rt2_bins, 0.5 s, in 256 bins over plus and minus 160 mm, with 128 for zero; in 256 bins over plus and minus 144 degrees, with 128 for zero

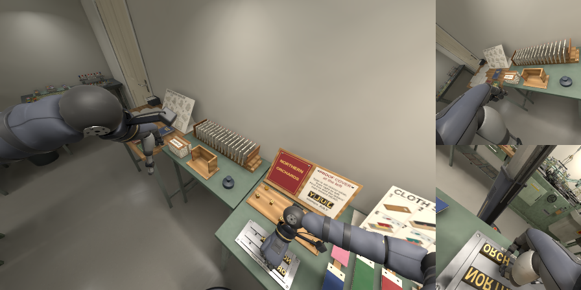R 256 -232 895, 1 -1 -100, -66 75 -1, 7, tips 15 31 124, 16 61 125, 7 45 62, -10 43 56, -22 42 51. L 458 143 1319, 0 0 -100, -100 0 0, 96, tips 15 12 123, 21 -106 124, 4 -106 125, -13 -107 122, -28 -104 102. Base. Camera 135 -9 1617, 76 -7 -65, -10 -100 0

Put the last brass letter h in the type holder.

0 128 127 128 128 128 128 228 127 116 131 126 139 131 128 128 128 128 128 128 128 128 128 128 128 128 128 128 128 0 128 128 128 128 128 128 128 128 128 128 128 128 128 128 128 128 128 128
